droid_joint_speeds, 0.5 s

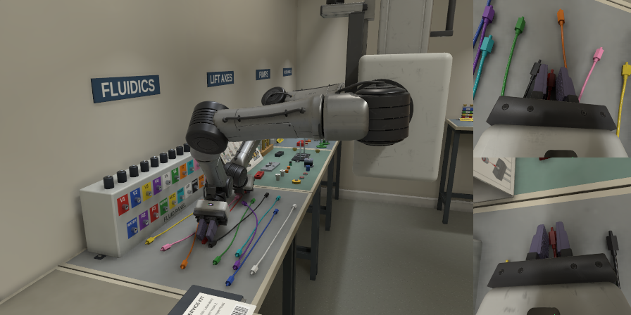R joints 86 21 -133 89 67 -98 -16, 508 -282 22, 5 -82 -57, -100 -6 0, 17. L joints 87 1 -135 80 89 -99 -5, 480 143 24, -7 81 -58, 100 8 0, 18. Torso joints 397. Base. Camera 52 976 494, 35 -90 -25, -93 -36 -2

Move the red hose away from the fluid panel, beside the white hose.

[0.06, 0.03, 0.02, 0.09, 0.02, -0.05, 0.01, 1.00, 0.06, 0.03, 0.02, 0.10, 0.02, -0.03, 0.03, 1.00, 0.000, 0.000, 0.000, 0.000]
